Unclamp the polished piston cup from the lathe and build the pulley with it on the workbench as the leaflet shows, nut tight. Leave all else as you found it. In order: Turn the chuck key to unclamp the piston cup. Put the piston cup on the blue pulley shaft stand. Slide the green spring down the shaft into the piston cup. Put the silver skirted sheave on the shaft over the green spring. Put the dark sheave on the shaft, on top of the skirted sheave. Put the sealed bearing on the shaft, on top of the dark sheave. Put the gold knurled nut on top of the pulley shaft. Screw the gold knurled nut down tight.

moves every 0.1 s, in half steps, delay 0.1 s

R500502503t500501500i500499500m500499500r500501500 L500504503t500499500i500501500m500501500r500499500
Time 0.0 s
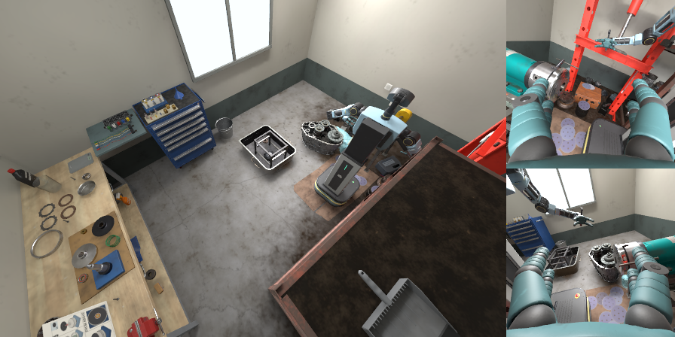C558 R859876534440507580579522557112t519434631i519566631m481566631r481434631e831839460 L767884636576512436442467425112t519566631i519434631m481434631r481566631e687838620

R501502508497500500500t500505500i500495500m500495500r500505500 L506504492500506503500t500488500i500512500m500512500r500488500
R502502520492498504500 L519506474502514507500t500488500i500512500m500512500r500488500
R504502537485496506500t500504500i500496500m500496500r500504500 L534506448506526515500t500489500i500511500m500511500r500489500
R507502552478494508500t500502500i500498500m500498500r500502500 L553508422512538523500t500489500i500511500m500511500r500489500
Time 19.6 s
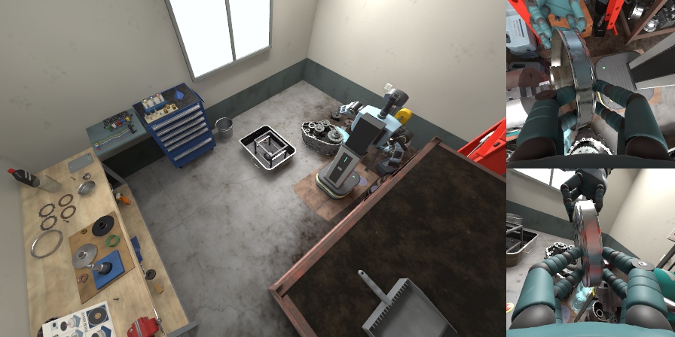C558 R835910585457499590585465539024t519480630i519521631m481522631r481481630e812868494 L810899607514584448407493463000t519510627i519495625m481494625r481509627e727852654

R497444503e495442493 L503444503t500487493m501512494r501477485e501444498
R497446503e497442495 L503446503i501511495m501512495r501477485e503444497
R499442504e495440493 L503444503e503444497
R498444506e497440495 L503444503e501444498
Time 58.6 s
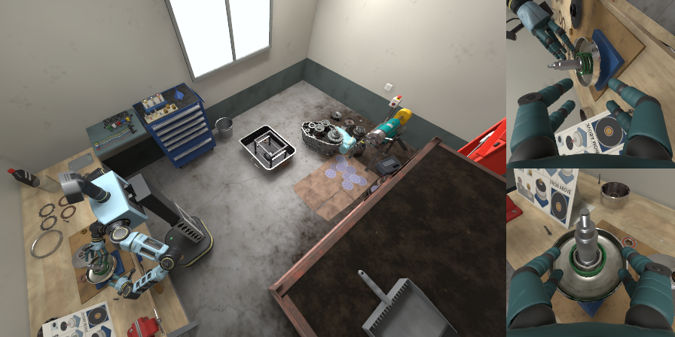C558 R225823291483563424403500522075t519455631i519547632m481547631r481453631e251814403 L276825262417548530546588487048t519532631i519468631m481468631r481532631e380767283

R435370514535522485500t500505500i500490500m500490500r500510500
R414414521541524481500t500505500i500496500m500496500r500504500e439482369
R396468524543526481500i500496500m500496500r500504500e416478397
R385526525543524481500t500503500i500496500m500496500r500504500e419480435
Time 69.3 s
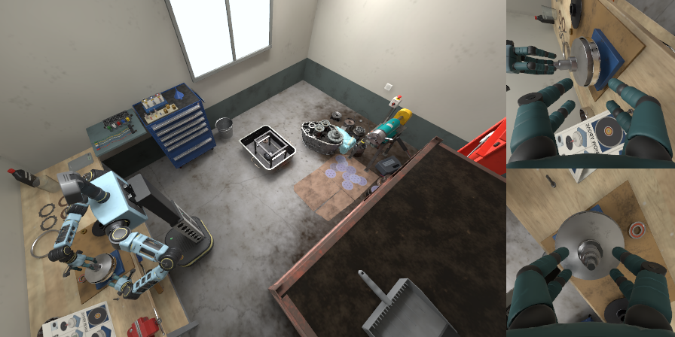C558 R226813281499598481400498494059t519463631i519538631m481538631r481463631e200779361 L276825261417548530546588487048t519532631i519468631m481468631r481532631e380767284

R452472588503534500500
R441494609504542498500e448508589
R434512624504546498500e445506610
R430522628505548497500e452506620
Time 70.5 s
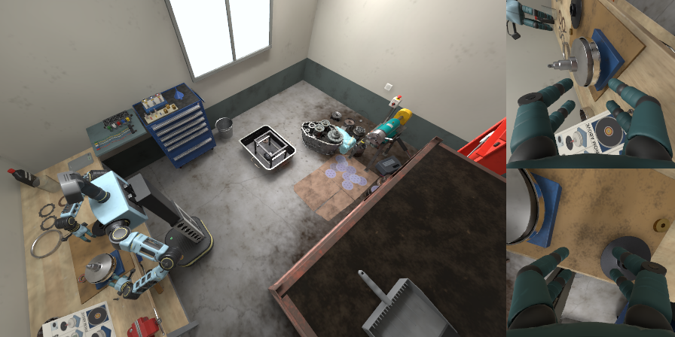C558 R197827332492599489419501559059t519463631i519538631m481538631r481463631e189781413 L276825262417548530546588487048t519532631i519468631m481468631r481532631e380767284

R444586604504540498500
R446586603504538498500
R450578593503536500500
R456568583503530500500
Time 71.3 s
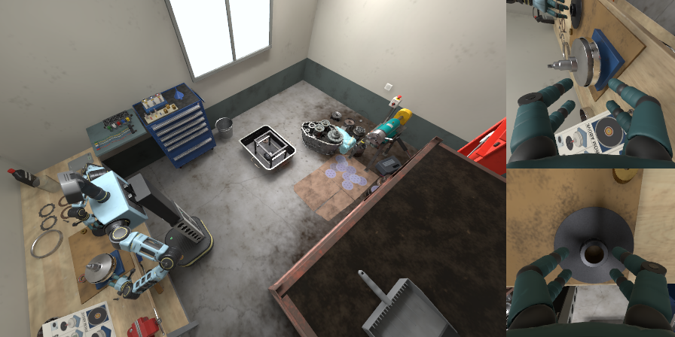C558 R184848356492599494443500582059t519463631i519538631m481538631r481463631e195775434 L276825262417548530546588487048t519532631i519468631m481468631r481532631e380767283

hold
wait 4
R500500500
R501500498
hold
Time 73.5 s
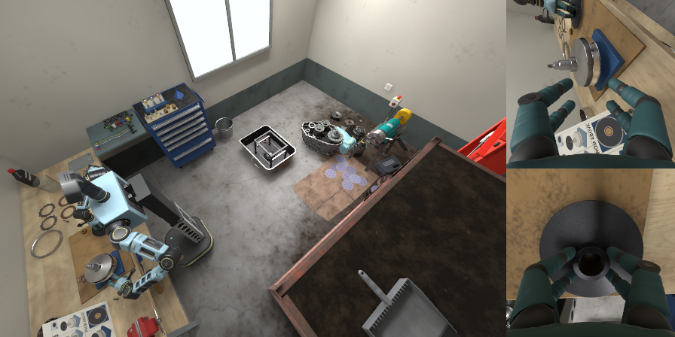C558 R184857356492599494443500582039t519474632i519529632m481528632r481473631e196779432 L276825262417548530546588487048t519532631i519468631m481468631r481532631e380767283

Rt500522491i500464484m500466485r500533485
Rt500534481i500449465m500450466r500549467
Rt499533482i500450467m500452468r500547469
Rt499534480i500448462m500450463r500549464
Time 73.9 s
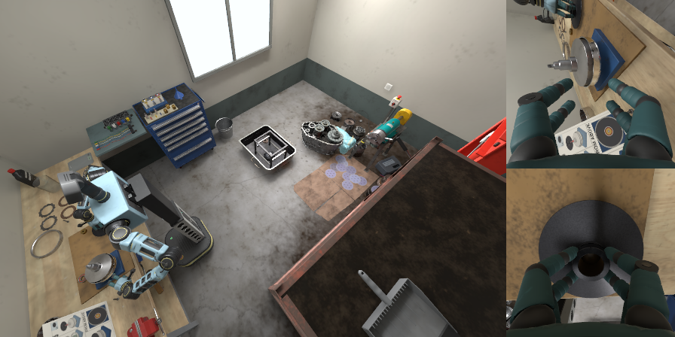C558 R184858356492600494443500582032t520477630i519526631m481524630r481476630e196779432 L276825262417548530546588487048t519532631i519468631m481468631r481532631e380767283

Rt498534481m500451464
R502498501499500502500t498532483i500451466m500453467r500547468
Ri500450465m500452467
Rt498527487i500455473m500457474r500542475
Rt498523490i500460479m500462480r500537481
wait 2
R502482501
R504464498
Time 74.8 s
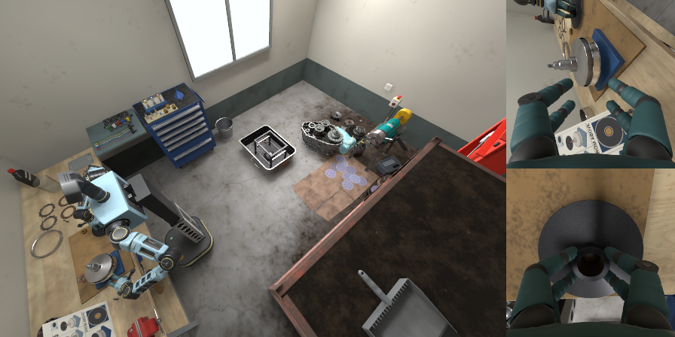C558 R184858356492599494443500582033t520476630i519526631m481524630r481476630e196779432 L276825262417548530546588487048t519532631i519468631m481468631r481532631e380767283

R508442486499496502500t499526489i501458476m501460478r501540478
R518422471499490502500t499529486i501454471m501456472r501544472
R536400446499482502500t498533483i500450465m500452467r500547467
R549394424500476500500t498534481i500449462m501451464r501549464
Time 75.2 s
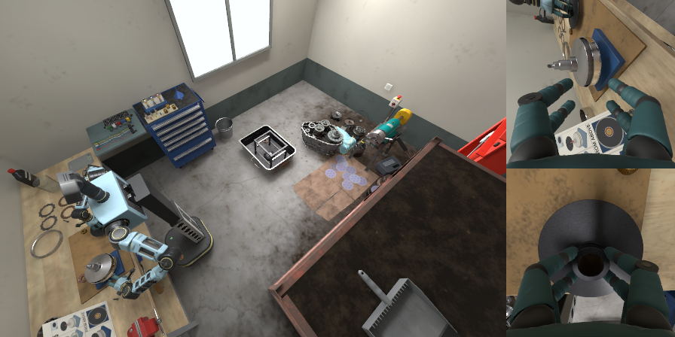C558 R185851354492599494441500581033t520477629i519526631m481524630r481476630e195778431 L276825262418548530546588487048t519532631i519468631m481468631r481532631e380767284

R557392407500470500500
R560396400500468500500t498534482e476526406
R560398397499466502500e477522394
R562398398499466502500e479516386
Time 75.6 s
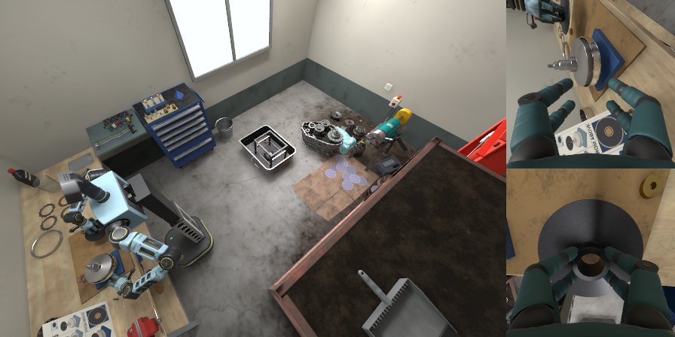C558 R193836340493599493429500571032t520477629i519525631m481524630r481476630e192783418 L276825262417548530546588487048t519532631i519468631m481468631r481532631e380767284

R562398401499466502500e483508378
R562400401500468500500e486502373
R562400401498468499500e489488370
R560400400498468499500e483462371
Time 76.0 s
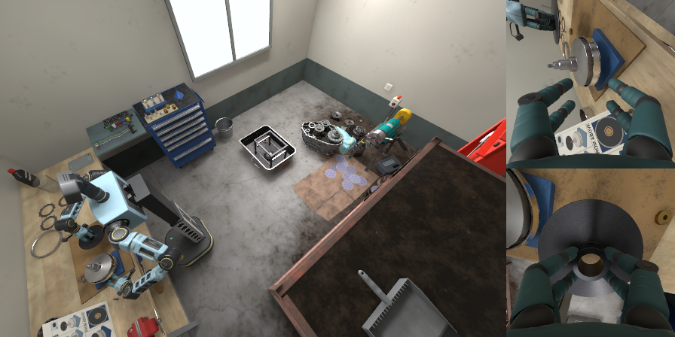C558 R202822324494599492418500557032t520477629i519525631m481524630r481476630e189784399 L276825262417548530546588487048t519532631i519468631m481468631r481532631e380767284

R560400400497466500500e478432374
R562402401499466502500e480408376
R562406401499464502500e489400380
R563412399500462500500e505402383
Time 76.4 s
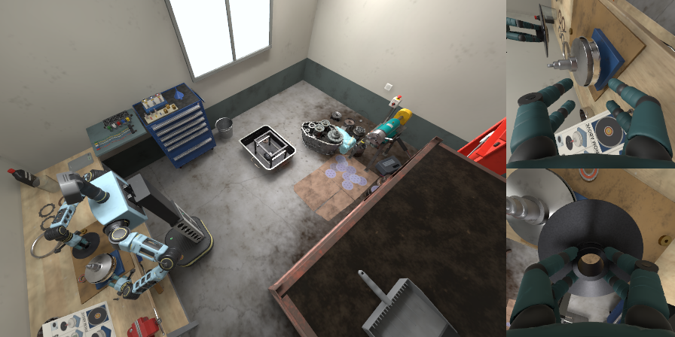C558 R211808307496599491409500541032t520477629i519525631m481524630r481476630e186772379 L276825261417548530546588487048t519532631i519468631m481468631r481532631e380767284

R562432398498454499500e522422390
R560454400497448500500e536442398
R554476410497446500500e542466416
R547488425497450500500e542480431
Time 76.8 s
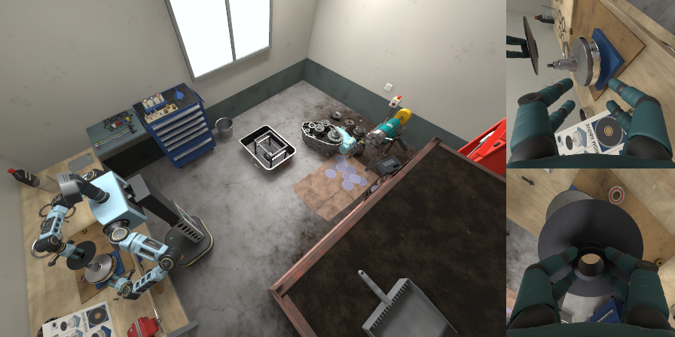C558 R220800291498600491402500518032t520477629i519525631m481524630r481476630e191762362 L276825261417548530546588487048t519532631i519468631m481468631r481532631e380767284

R536494446497460500500e535488451
R523496465497472500500e525490466
R514494483497482500500e514490480
Re507492488
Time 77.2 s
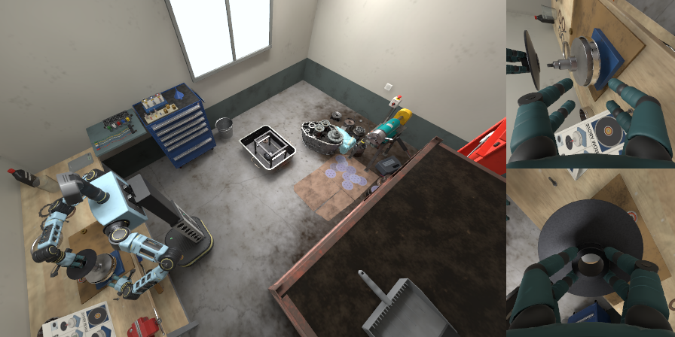C558 R226800281500600490400500496032t520477629i519525631m481524630r481476630e195761355 L276825261417548530546588487048t519532631i519468631m481468631r481532631e380766284

R503490500
hold
hold
hold
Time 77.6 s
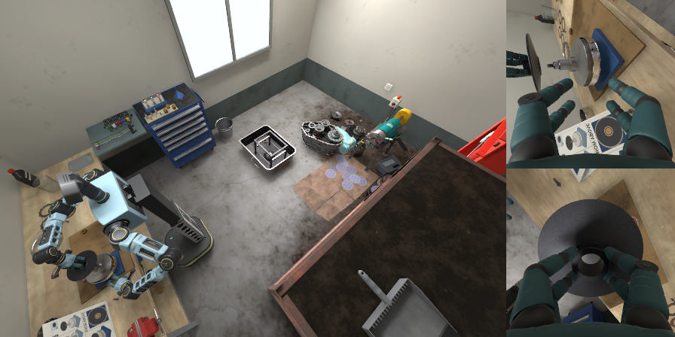C558 R226801280500599490400500493032t520477629i519525631m481524630r481476630e196761355 L276825261417548530546588487048t519532631i519468631m481468631r481532631e380767284

R501488506
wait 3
R502488507
R501486508
hold
hold
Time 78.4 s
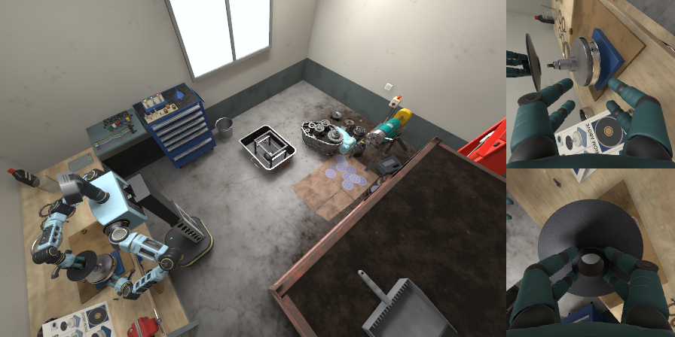C558 R226800280500599490400500494032t520477629i519525631m481524630r481476630e195761355 L276825261417548530546588487048t519532631i519468631m481468631r481532631e380767284

R502488507
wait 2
R502506501504500501500
R501522498506500502500
R501536498
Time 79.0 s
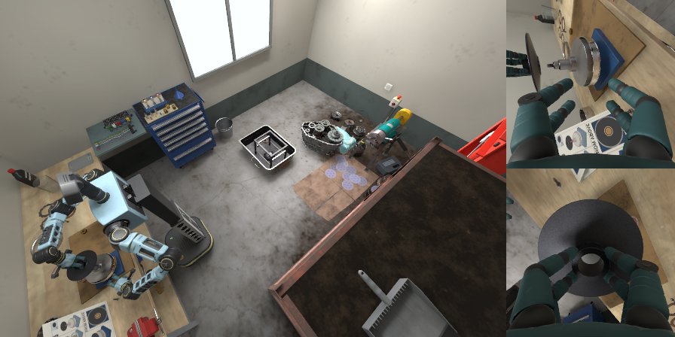C558 R226801280500600491400500494032t520477629i519525631m481524630r481476630e196761355 L276825261417548530546588487048t519532631i519468631m481468631r481532631e380767284

R502542501
R503540503
R501536506
R501528506
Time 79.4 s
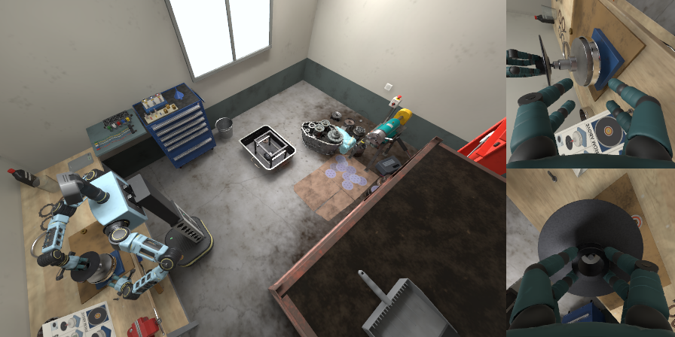C558 R226810280500600493400499494032t520477629i519525631m481524630r481476630e197765355 L276825261417548530546588487048t519532631i519468631m481468631r481532631e380767284

R502522507
R503518505
R502518504
R502522504
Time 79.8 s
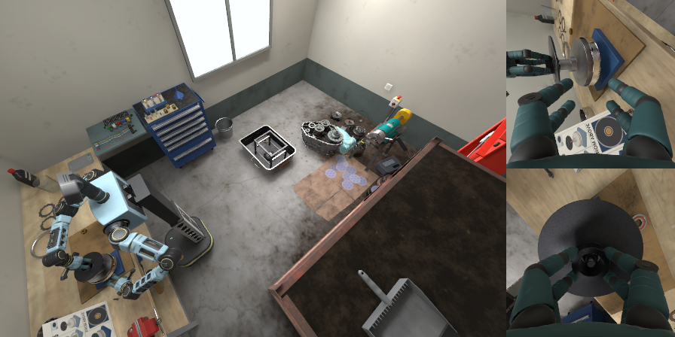C558 R226815280499600492400499494032t520477629i519525631m481524630r481476630e198767355 L276825261417548530546588487048t519532631i519468631m481468631r481532631e380767284

R502524504
R501522506e504506498
R501528506t499527488i500458476m500459476r500541477e504506498
R501526506t500510497i500484495m500484495r500516495e503502497
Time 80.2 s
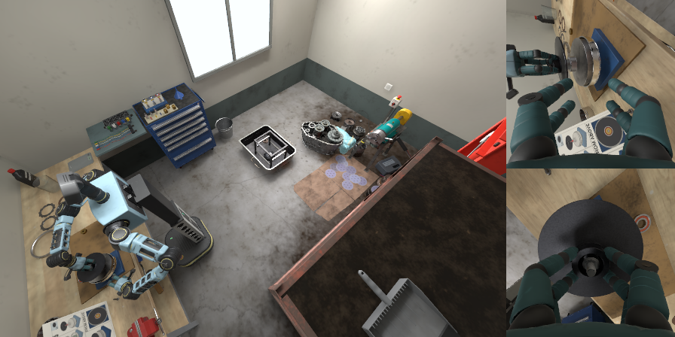C558 R226820280500600492400499494032t520477629i519525631m481524630r481476630e198769356 L276825261417548530546588487048t519532631i519468631m481468631r481532631e380766284

R502522504t500499500i500501500m500501500r500499500e504506498
R502508504t499497500i500503500m500503500r500497500
Rt499495500i500504500m500504500r500495500
Rt499488501i500509500m500511500r500488500
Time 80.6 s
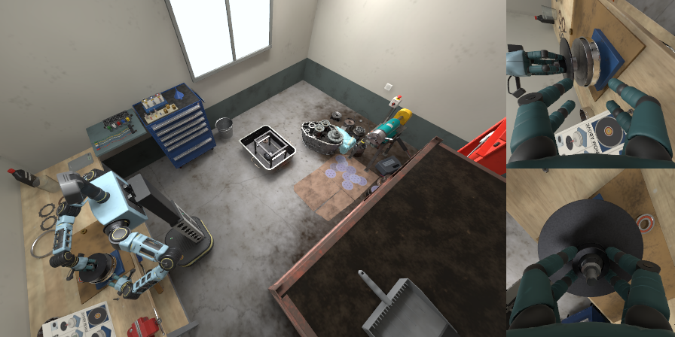C558 R226823280499600492400499494040t520474630i519530631m481528631r481473630e199769356 L276825262417548530546588487048t519532631i519468631m481468631r481532631e380767284

Rt499487501i500509500m500512500r500489500
Rt499492501i500507500m500508500r500493500
Rt499498500i500502500m500502500
R501494506t500501500
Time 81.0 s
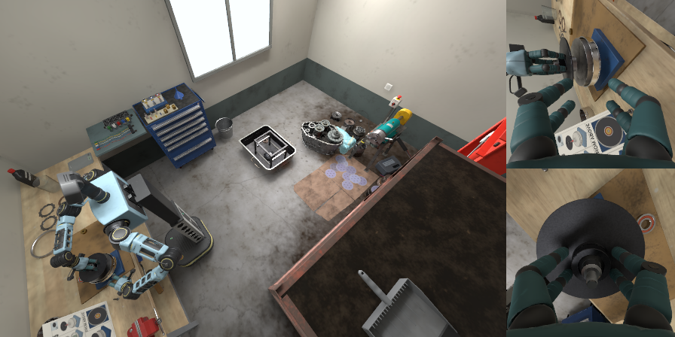C558 R226824280499600492400499494060t519462631i519538631m481538631r481463630e199770356 L276825261417548530546588487048t519532631i519468631m481468631r481532631e380767284

R500478503i500499500
R500456503
R500430503
R497412500
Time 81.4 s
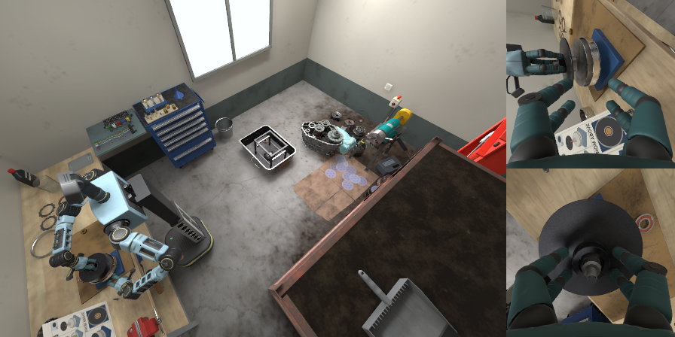C558 R226821280499600492400499494059t519463631i519538631m481537631r481463630e198768355 L276825262417548530546588487048t519532631i519468631m481468631r481532631e380767284

R476410486494502501500
R450418470484506500500t500494500i500506500m500506500r500494500
R418436455477508500500t500492500i500508500m500508500r500492500
R395454449472510500500i500507500e476474517
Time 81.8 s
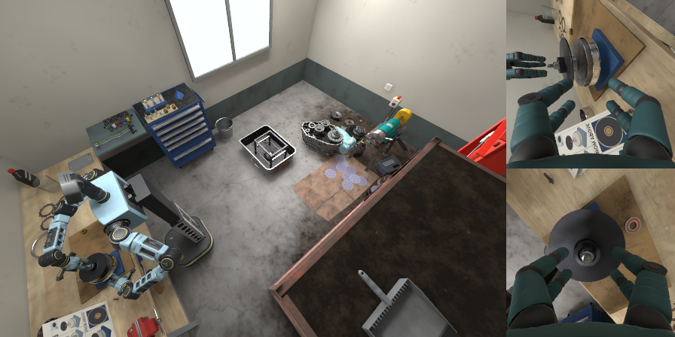C558 R222807277499599488400499495064t519460631i519540631m481540631r481461631e196763355 L276825262417548530546588487048t519532631i519468631m481468631r481532631e380767284

R377474449467512499500
R369490456464512500500
R368510460464512500500
R374536465466510501500
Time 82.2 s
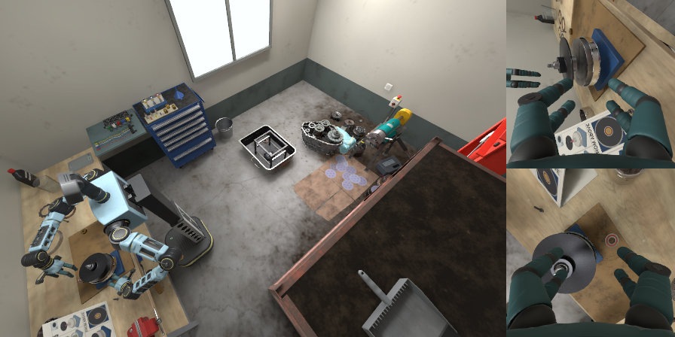C558 R203803268499596472400499501074t519455631i519545631m481545631r481456631e192762360 L276825261417548530546588487048t519532631i519468631m481468631r481532631e380767284

R396570473470510502500
R423602481475508503500
R452626489480506502500e512556517
R474638497486504502500e520558511
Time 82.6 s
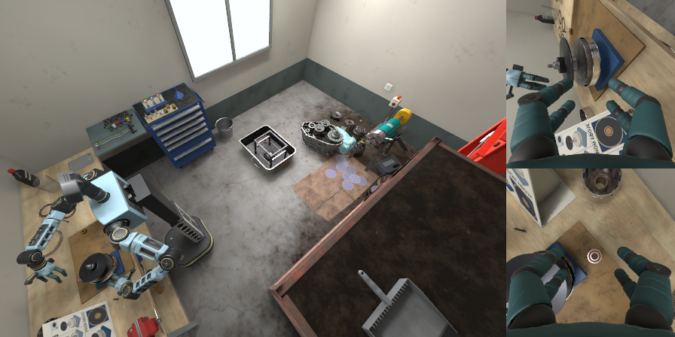C558 R187814263497591458400500507074t519455631i519545631m481545631r481456630e192768363 L276825262417548530546588487048t519532631i519468631m481468631r481532631e380767284

R487644500489504501500e526556506
R493644502490502502500
R497636503492502501500
R497620503492502501500
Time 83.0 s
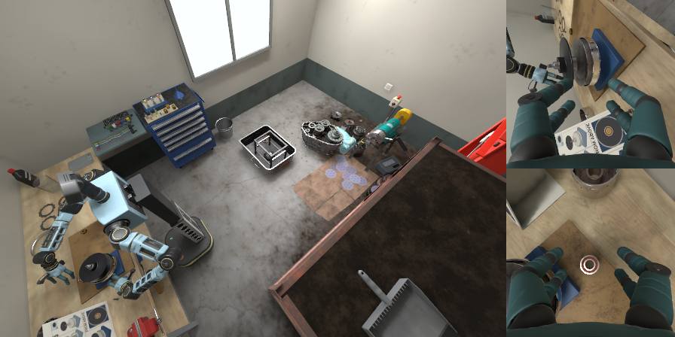C558 R184836262496588453400500508074t519455631i519545631m481545631r481456630e197777363 L276825262417548530546588487048t519532631i519468631m481468631r481532631e380767284

R499594504
R501568506
R502540504
hold
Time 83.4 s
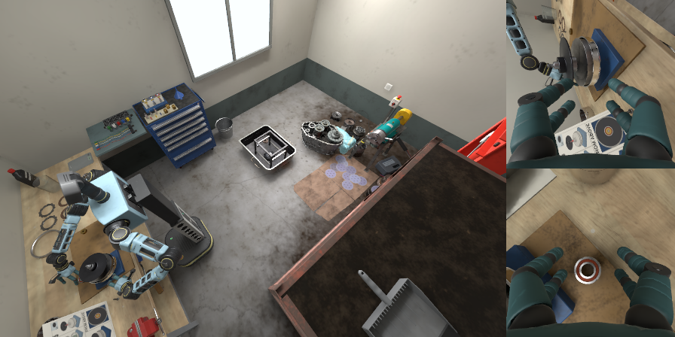C558 R184850262496587451400500509074t519455631i519545631m481545631r481456630e201781361 L276825262417548530546588487048t519532631i519468631m481468631r481532631e380767284

R500508503
hold
hold
hold
